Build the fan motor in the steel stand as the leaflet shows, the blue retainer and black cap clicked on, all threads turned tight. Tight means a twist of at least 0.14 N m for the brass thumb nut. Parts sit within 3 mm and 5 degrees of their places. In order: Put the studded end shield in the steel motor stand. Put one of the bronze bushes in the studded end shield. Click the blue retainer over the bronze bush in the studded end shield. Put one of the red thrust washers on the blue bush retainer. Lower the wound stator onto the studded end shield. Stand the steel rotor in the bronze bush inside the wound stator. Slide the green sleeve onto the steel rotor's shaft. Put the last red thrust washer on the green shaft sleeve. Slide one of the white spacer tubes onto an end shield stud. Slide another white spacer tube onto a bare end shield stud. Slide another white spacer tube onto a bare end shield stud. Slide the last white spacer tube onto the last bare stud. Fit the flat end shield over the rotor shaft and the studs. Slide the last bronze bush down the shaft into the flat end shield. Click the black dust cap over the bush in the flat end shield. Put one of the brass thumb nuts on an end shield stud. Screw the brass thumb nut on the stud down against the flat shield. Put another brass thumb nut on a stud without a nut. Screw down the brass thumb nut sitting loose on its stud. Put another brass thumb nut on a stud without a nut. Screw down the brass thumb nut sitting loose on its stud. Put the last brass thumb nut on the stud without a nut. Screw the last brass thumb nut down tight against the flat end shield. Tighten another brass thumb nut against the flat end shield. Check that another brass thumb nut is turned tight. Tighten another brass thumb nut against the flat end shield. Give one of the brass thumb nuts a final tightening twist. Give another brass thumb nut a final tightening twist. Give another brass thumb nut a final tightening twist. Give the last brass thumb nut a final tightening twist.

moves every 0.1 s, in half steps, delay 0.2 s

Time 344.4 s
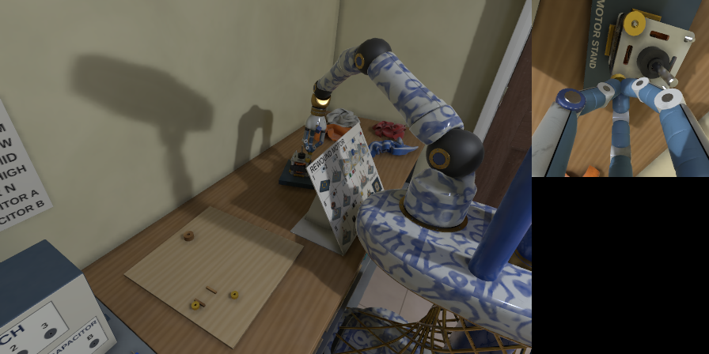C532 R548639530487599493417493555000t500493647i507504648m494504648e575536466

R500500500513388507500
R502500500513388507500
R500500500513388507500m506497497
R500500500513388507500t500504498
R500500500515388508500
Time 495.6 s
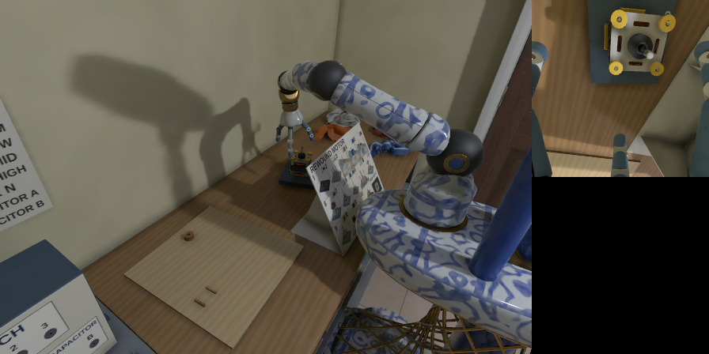C532 R528628519512599506574495433142t500418647i571541647m429541646e540546439

R500500500496472501500i490494499m511494500
R501500502496468501500t500509499i491495499m510494500
R502500500494466501500t500506500i491495500m510494500
R500498500494466501500t500505500i490494500m510494500
R500498500496466501500t500504500i490494500m510494500
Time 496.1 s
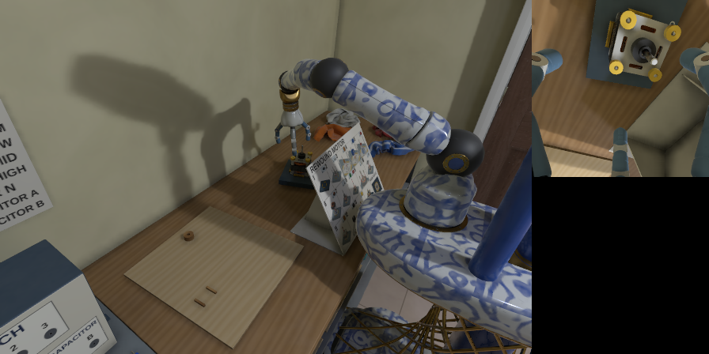C532 R528628519511599506585494447122t500432647i560535647m440534647e541544439

R502500500496466501500t500505500i490494500m510494500
R502500500496466501500t500507500i490494500m510494500e505496503
R502500500496466501500t500508500i490494500m510494499
R500498500496468501500t500509500i490494497m510494495
R500498502496468501500t500509500i490494492m511494491
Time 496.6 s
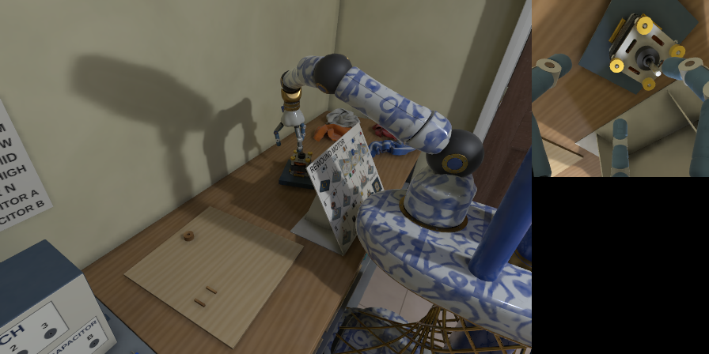C532 R528628519508600504598493482090t500442647i544525647m457525647e543542441

R500500500496466501500t500508500i489494489m511494488
R502500500498466501500t500509497i490494489m510494491
R502500500497466503500t500511492i490495493m509495495
R502500500495466503500t500512489i491495497m509495498
R500500500496466501500t500512489i495497499m505497499
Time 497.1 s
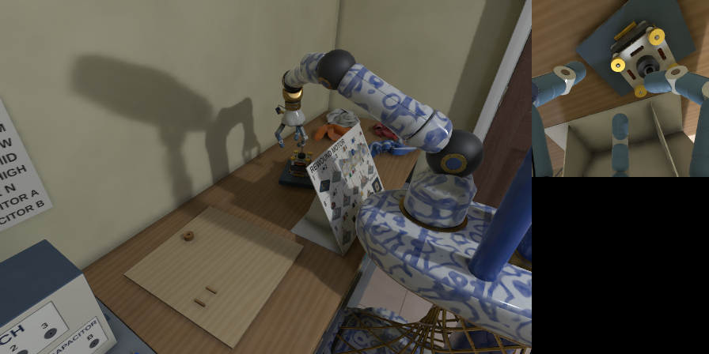C532 R528628519506600503599493512058t500454646i529516636m472516634e545540443

R500500500498468501500t500510494i495497500m504498500
R500500500498466501500t500508497
R502498500498466501500t500506499
R502498500497466503500t500505500
R502500500497466503500t500504500
